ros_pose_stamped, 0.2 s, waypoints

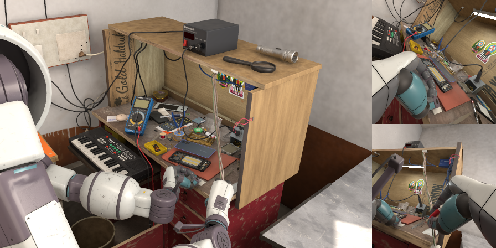R 650 -193 827, 61 61 -50, 57 11 82, 0, tips 21 43 153, 24 70 155, 9 56 79. L 692 -34 774, 94 -6 -33, -8 -100 -6, 0, tips 24 -50 133, 28 -66 135, 9 -54 84. Base. Camera -74 -853 1592, 58 66 -47, 76 -65 3
right_pose: {position: {x: 0.6501, y: -0.1927, z: 0.8268}, orientation: {x: 0.458, y: 0.736, z: 0.485, w: 0.113}}
right_gripper: {position: 0.0000}
right_thumb: {thumb_x: 0.0215, thumb_y: 0.0434, thumb_z: 0.1530}
right_index: {index_x: 0.0244, index_y: 0.0704, index_z: 0.1552}
right_middle: {middle_x: 0.0088, middle_y: 0.0557, middle_z: 0.0787}
left_pose: {position: {x: 0.6917, y: -0.0337, z: 0.7739}, orientation: {x: -0.813, y: 0.049, z: -0.581, w: 0.001}}
left_gripper: {position: 0.0000}
left_thumb: {thumb_x: 0.0244, thumb_y: -0.0498, thumb_z: 0.1328}
left_index: {index_x: 0.0276, index_y: -0.0665, index_z: 0.1350}
left_middle: {middle_x: 0.0089, middle_y: -0.0544, middle_z: 0.0838}
base: {forward: 0.0000, left: 0.0000, turn_left: 0.000}

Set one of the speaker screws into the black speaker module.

right_thumb: {thumb_x: 0.0231, thumb_y: 0.0522, thumb_z: 0.1507}
right_index: {index_x: 0.0257, index_y: 0.0621, index_z: 0.1527}
left_pose: {position: {x: 0.6917, y: -0.0337, z: 0.7730}, orientation: {x: -0.813, y: 0.049, z: -0.581, w: 0.001}}
left_thumb: {thumb_x: 0.0245, thumb_y: -0.0513, thumb_z: 0.1324}
left_index: {index_x: 0.0280, index_y: -0.0646, index_z: 0.1339}
left_middle: {middle_x: 0.0088, middle_y: -0.0541, middle_z: 0.0842}
base: {forward: -0.0001, left: 0.0000, turn_left: 0.000}
